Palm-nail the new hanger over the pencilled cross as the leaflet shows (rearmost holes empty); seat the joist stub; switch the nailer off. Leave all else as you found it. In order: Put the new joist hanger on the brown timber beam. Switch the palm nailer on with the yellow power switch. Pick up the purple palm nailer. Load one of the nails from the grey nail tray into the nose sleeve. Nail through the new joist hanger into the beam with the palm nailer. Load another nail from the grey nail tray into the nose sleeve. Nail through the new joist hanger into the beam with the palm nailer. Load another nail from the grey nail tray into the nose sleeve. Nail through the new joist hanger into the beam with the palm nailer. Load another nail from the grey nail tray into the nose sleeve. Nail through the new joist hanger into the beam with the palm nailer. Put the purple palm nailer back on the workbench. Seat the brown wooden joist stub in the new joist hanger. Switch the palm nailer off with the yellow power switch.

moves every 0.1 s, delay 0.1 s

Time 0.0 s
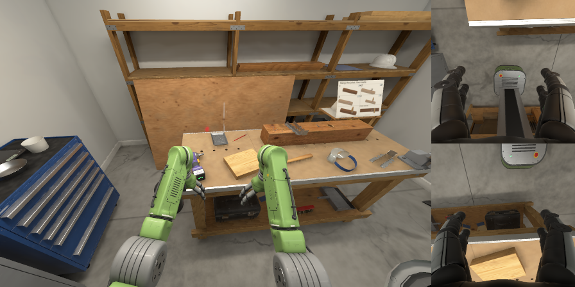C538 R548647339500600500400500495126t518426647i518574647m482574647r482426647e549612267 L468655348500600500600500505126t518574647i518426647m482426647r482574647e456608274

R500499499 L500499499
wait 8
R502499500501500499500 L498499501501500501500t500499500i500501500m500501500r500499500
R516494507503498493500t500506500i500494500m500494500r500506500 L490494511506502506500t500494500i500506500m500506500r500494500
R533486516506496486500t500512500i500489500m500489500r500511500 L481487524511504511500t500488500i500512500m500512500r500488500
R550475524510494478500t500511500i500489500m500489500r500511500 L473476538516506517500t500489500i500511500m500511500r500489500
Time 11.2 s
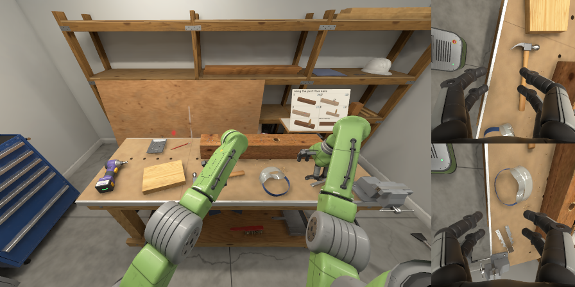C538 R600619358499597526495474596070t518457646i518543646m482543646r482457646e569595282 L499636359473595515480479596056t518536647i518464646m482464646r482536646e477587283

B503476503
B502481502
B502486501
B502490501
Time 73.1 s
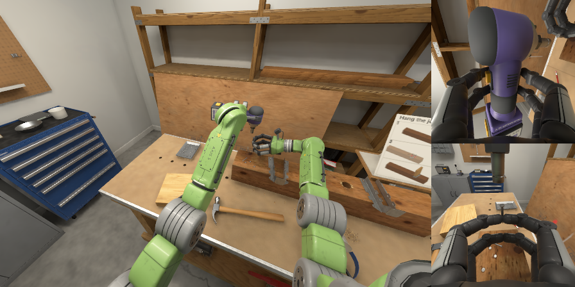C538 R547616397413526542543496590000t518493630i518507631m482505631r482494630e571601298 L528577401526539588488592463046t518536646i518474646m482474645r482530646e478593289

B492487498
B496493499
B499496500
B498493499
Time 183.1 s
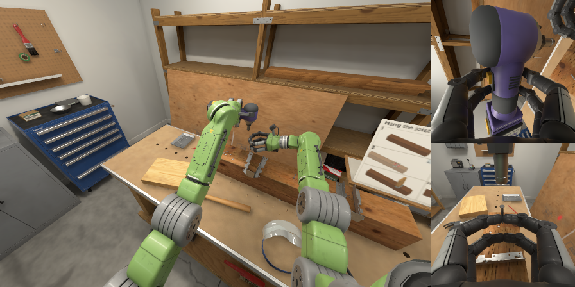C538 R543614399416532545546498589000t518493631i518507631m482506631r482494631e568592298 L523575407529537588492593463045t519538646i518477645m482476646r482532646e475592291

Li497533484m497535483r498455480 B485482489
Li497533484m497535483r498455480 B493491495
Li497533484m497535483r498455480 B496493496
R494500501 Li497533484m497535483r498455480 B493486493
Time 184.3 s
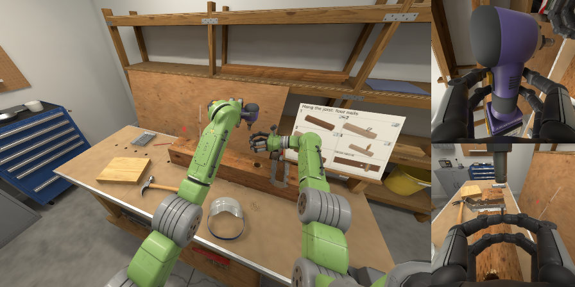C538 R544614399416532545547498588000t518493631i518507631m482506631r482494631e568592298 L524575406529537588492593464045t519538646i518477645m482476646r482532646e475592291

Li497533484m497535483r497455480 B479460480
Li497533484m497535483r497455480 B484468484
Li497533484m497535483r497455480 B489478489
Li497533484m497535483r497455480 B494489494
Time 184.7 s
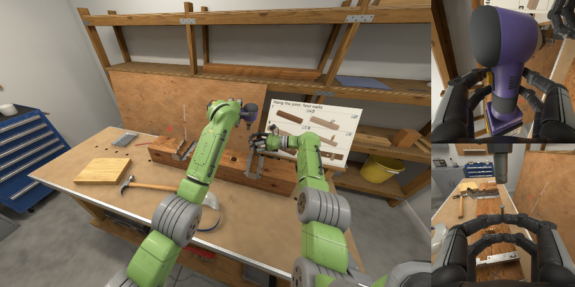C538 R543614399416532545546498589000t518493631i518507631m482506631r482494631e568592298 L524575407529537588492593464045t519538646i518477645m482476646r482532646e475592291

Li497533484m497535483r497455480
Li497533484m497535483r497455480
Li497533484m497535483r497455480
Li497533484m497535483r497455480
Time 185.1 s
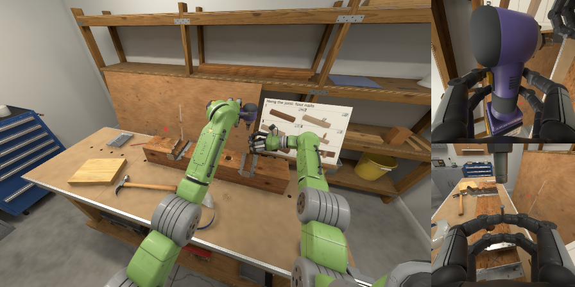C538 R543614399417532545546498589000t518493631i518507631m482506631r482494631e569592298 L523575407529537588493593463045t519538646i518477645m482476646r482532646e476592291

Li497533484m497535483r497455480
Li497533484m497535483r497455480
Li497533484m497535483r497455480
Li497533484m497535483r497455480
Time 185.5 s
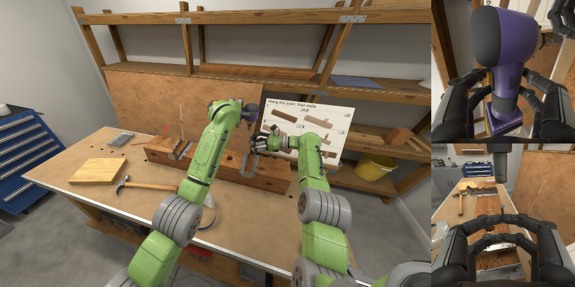C538 R545614399417532545547498588000t518493631i518507631m482506631r482494631e569592297 L525575406529537588492593463045t519538646i518477645m482476646r482532646e477592290

Li497533484m497535483r497455480
Li497533484m497535483r497455480
R498498498 Li497533484m497535483r497455480
R498496498 Li497533484m497535483r497455480
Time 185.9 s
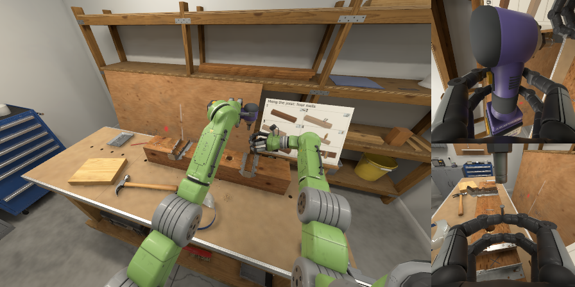C538 R544614399417532545547498588000t518493631i518507631m482506631r482494631e569592297 L524575406529537588493593463045t519538646i518477645m482476646r482532646e477592291

R496494499e499503505 L501495495i497533484m497535483r497455480e501496502
R493493500 Li497533484m497535483r497455480
R493494501 Li497533484m497535483r497455480
Li497533484m497535483r497455480
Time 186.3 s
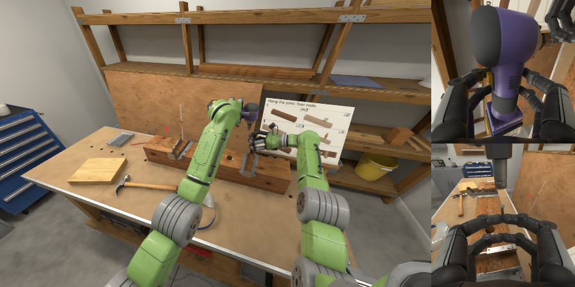C538 R543612400416532545546498589000t518493631i518507631m482506631r482494631e569592298 L525575406529537588492593463045t519538646i518477645m482476646r482532646e477591290

R497498498 Li497533484m497535483r497455480
Li497533484m497535483r497455480
Li497533484m497535483r497455480
Li497533484m497535483r497455480
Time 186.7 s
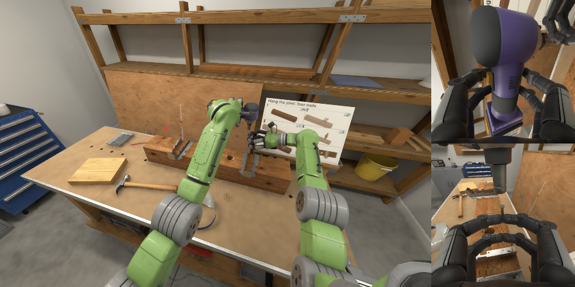C538 R542611400417532545547498588000t518493631i518507631m482506631r482494631e569592298 L525575406529537588493593463045t519538646i518477645m482476646r482532646e477591290

Li497533484m497535483r497455480
Li497533484m497535483r497455480
Re501503504 L498496497i497533484m497535483r497455480e500496502
Li497533484m497535483r497455480
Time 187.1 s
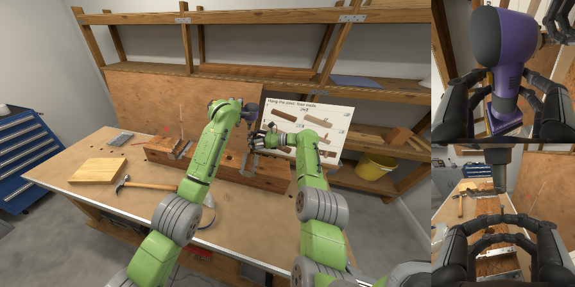C538 R542611400417532545547498588000t518493631i518507631m482506631r482494631e569592298 L525575406529537588493593463045t519538646i518477645m482476646r482532646e477591290

Li497533484m497535483r497455480
Rt500503498i500494496m500495497r500505497 Li497533484m497535483r497455480
R498497496t500502499i500496498m500496498r500504498 Li497533484m497535483r497455480
R497495496m500497498r500503498 Li497533484m497535483r497455480
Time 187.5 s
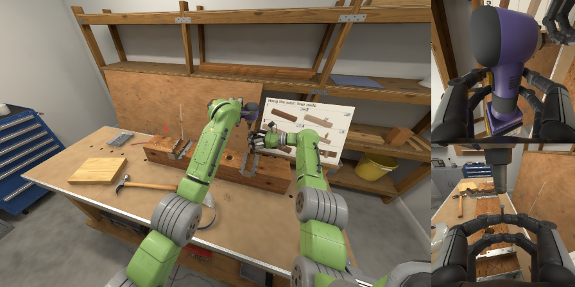C538 R542611400417532545546498589000t518493631i518507631m482506631r482494631e569592298 L525574406529537588493593463045t519538646i518477645m482476646r482532646e477590290

R497494496 Li497533484m497535483r497455480
R498494497i500497498 Li497533484m497535483r497455480
Li497533484m497535483r497455480
R499497497 Li497533484m497535483r497455480
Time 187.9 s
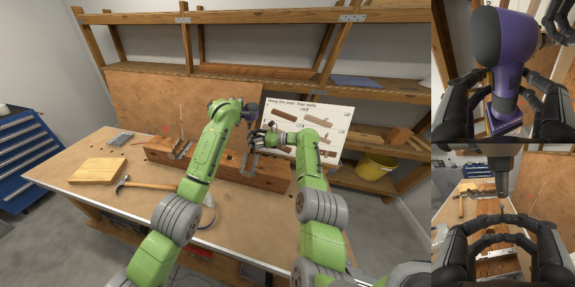C538 R541610400417532545547498588000t518492631i518507631m482506631r482494631e568592298 L525574406529537588493593463045t519538646i518477645m482476646r482532646e477590290

R499497497m500497499 Li497533484m497535483r497455480
Ri500498499r500503499 Li497533484m497535483r497455480
Rt500501499 Li497533484m497535483r497455480
Li497533484m497535483r497455480
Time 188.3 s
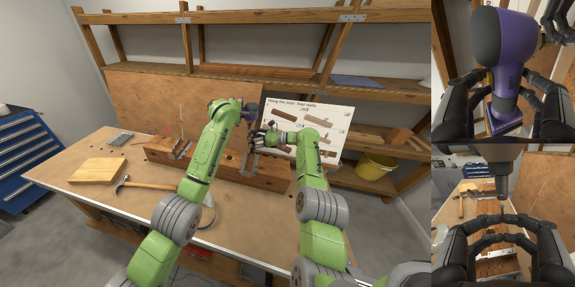C538 R542609400417532545547498588000t518493631i518507631m482506631r482494631e568592298 L525574406529537588493593463045t519538646i518477645m482476646r482532646e477590290

Rm500498499 Li497533484m497535483r497455480
Li497533484m497535483r497455480
Rr500502499 Li497533484m497535483r497455480
Li497533484m497535483r497455480
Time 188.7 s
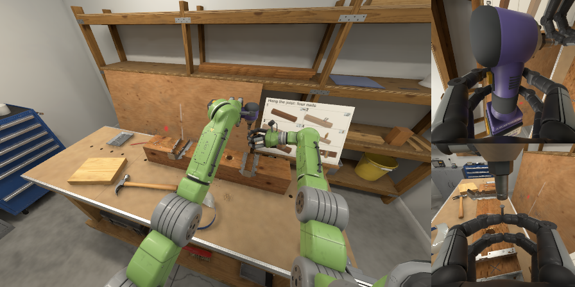C538 R542609400417532545547498588000t518492631i518507631m482506631r482494631e568592298 L525574406529537588493593463045t519538646i518477645m482476646r482532646e477590290

Li497533484m497535483r497455480
R500498497 Li497533484m497535483r497455480
Li497533484m497535483r497455480
Li497533484m497535483r497455480
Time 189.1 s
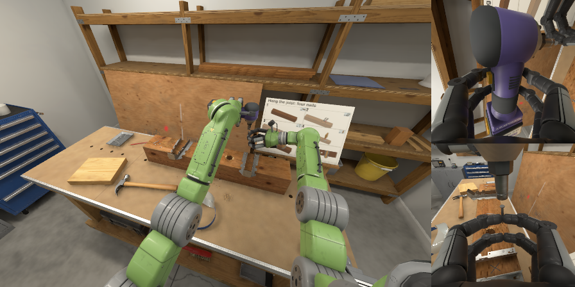C538 R542609400417532545547498588000t518492631i518507631m482506631r482494631e568592298 L525574406529537588493593463045t519538646i518477645m482476646r482532646e477590290

R498499497 Li497533484m497535483r497455480
Li497533484m497535483r497455480
R498497497 Li497533484m497535483r497455480
R499494497 Li497533484m497535483r497455480
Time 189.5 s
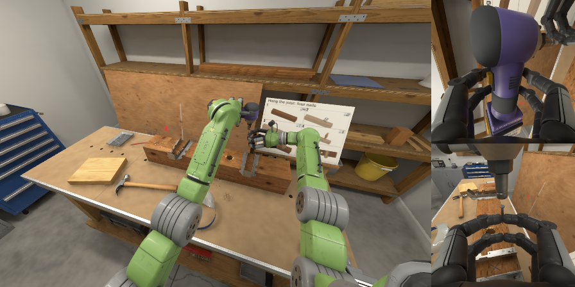C538 R542609400417532545547498588000t518492631i518507631m482506631r482494631e568592298 L525574406529537588493593463045t519538646i518477645m482476646r482532646e477590290

R499493497e501503504 Li497533484m497535483r497455480e500496502
R499493497 Li497533484m497535483r497455480
R498494497 Li497533484m497535483r497455480
R498493497 Li497533484m497535483r497455480
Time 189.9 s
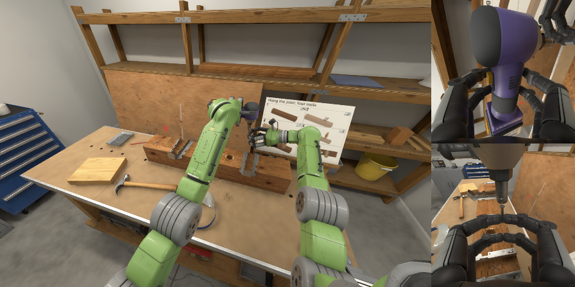C538 R542607400417532545547498588000t518492631i518507631m482506631r482494631e569592298 L525574406529537588493593463045t519538646i518477645m482476646r482532646e477589290

Re502505505 Li497533484m497535483r497455480
Re502506505 Li497533484m497535483r497455480
Li497533484m497535483r497455480
Li497533484m497535483r497455480
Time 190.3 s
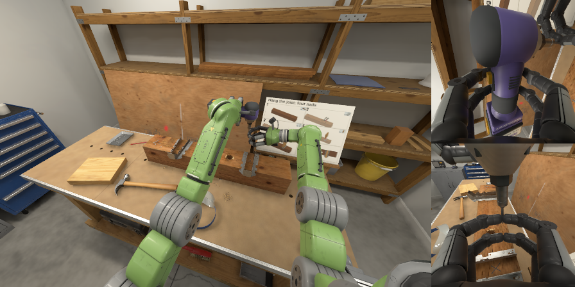C538 R542606400417532545546498589000t518492631i518507631m482506631r482494631e569593298 L525574406529537588493593463045t519538646i518477645m482476646r482532646e477589290

Li497533484m497535483r497455480
Li497533484m497535483r497455480
Li497533485m497535483r497455480
Re501502505 Li497533485m497535483r497455480
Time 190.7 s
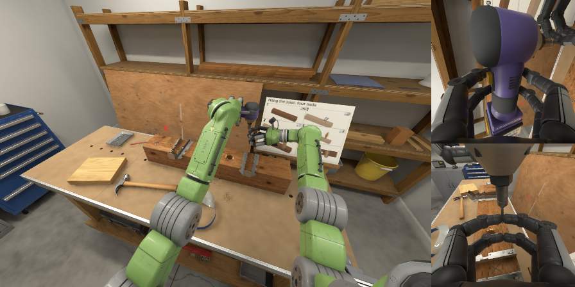C538 R542606400417532545546498589000t518492631i518507631m482506631r482494631e569593298 L525574406529537588493593463045t519538646i518477645m482476646r482532646e477589290

R499497498 Li497533484m497535483r497455480
Li497533484m497535483r497455480
R499497497 Li497533485m497535483r497455480
R498497497 Li497533485m497535483r497455480
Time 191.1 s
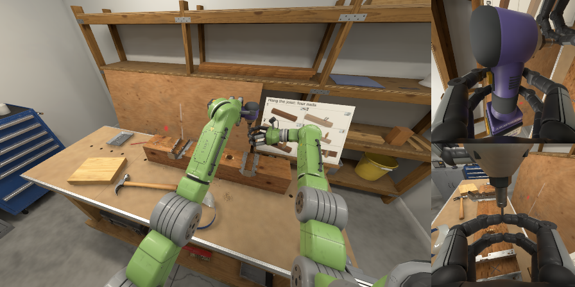C538 R542605400417532545547497588000t518492631i518507631m482506631r482494631e569592298 L525574406529537588493593463045t519538646i518477645m482476646r482532646e477589290

R498496497 Li497533485m497535483r497455480
R498496497 Li497533484m497535483r497455480
R499496497 Li497533485m497535483r497455480
R499495497 Li497533485m497535483r497455480
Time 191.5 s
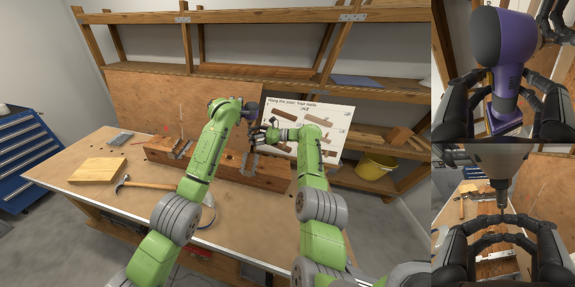C538 R542605400417532545547498588000t518492631i518507631m482506631r482494631e569592298 L525574406529537588493593463045t519538646i518477645m482476646r482532646e477589290

Li497533485m497535483r497455480
Li497533485m497535483r497455480
Li497533485m497535483r497455480
Li497533485m497535483r497455480
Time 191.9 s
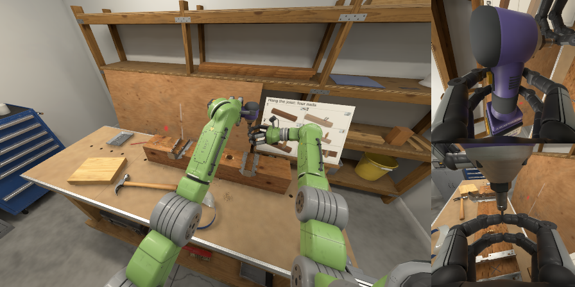C538 R542604400417532545547498588000t518492631i518507631m482506631r482494631e569592298 L525574406529537588493593463045t519538646i518477645m482476646r482532646e477589290

Li497533485m497535483r497455480
Li497533485m497535483r497455480
Li497533485m497535483r497455480
Li497533485m497535483r497455480
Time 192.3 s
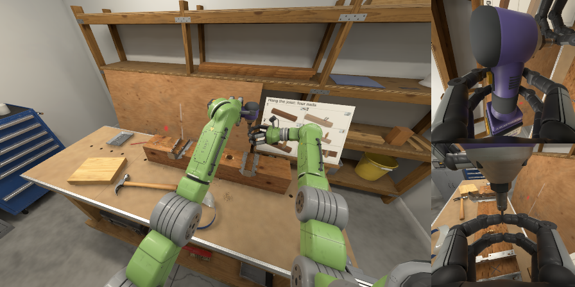C538 R542604400417532545547498588000t518492631i518507631m482506631r482494631e569592298 L525574406529537588493593463045t519538646i518477645m482476646r482532646e477589290

Li497533485m497535483r497455480
R498498497 Li497533485m497535483r497455480
R498497497 Li497533485m497535483r497455480
Re502509506 Li497533485m497535483r497455480
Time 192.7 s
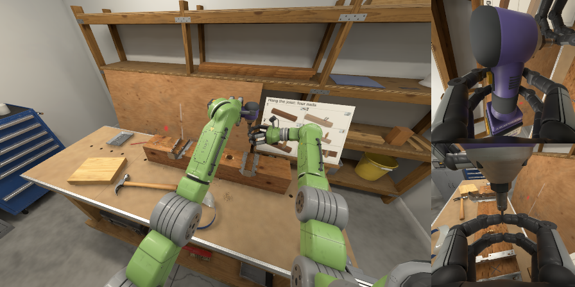C538 R542604400417532545547498588000t518492630i518507631m482506631r482494631e569592298 L525574406529537588493593463045t519538646i518477645m482476646r482532646e477589290

R498497497 Li497533484m497535483r497455479
R498497497 Li497533485m497535483r497455480
Lt501470491i497533485m497535483r497455480
R499496497 Li497533485m497535483r497455480
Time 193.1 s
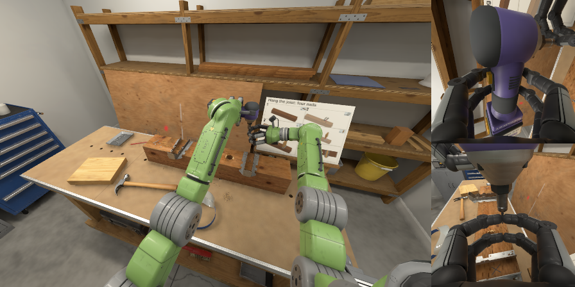C538 R541603400417532545547498588000t518492630i518507631m482506631r482494631e569593298 L525574406529537588493593463045t519538646i518477645m482476646r482532646e477589290

Re501506506 Li497533485m497535483r497455480
Li497533485m497535483r497455480
Re502505505 Li497533485m497535483r497455480
Li497533485m497535483r497455480
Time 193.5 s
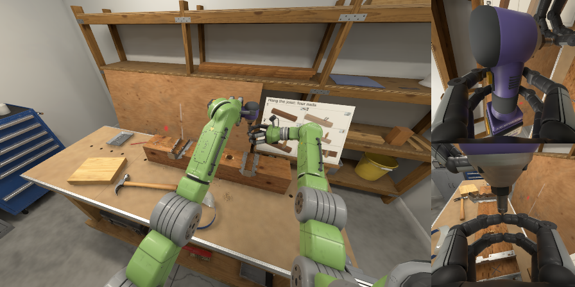C538 R542603400417532545546498589000t518492630i518507631m482506631r482494631e569593299 L525574406529537588493593463045t520537646i518477645m482476646r482532646e477589290

Li497533485m497535483r497455480
Li497533485m497535483r497455480
Ri500499499m500499499r500501499 Li497533485m497535483r497455480
Rt500501500m500500499r500500499 Li497533485m497535483r497455480
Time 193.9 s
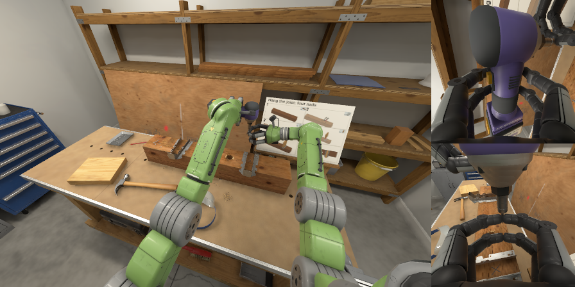C538 R542603400417532545546498589000t518492630i518507631m482506631r482494631e569594299 L525574406529537588493593463045t520537646i518477645m482476646r482532646e477589290

Rt500499500i500501500m500502500r500498500 Li497533485m497535483r497455480
Rt500493501i500507500m500507500r500493500 Li497533485m497535483r497455480
Rt500493500i500508500m500508500r500492500 Li497533485m497535483r497455480
Li497533485m497535483r497455480
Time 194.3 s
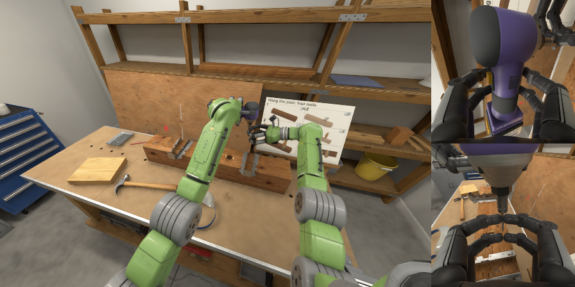C538 R542603400417532545546498589000t518492631i518507631m482508631r482492631e569594299 L525574406529537588493593463045t520537646i518477645m482476646r482532646e477589290

Rm500503500r500497500 Li497533485m497535483r497455480
Rt500499500 Li497533485m497535483r497455480
Li497533485m497535483r497455480
Li497533485m497535483r497455480
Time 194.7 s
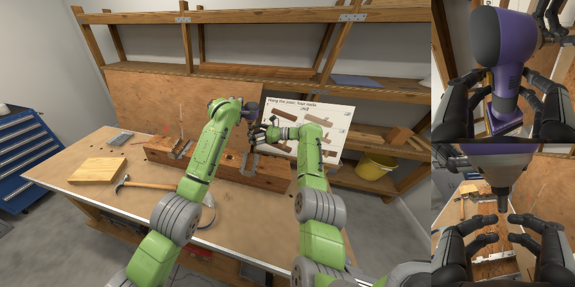C538 R542603400417532545546498589013t518485631i518515631m482515631r482485631e569594299 L525574406529537588493593463045t520537646i518477645m482476646r482532646e477589290

Li497533485m497535483r497455480
Lt499470492i497533485m497535483r497455480
Li497533485m497535483r497455480
Li497533484m497535483r497455479
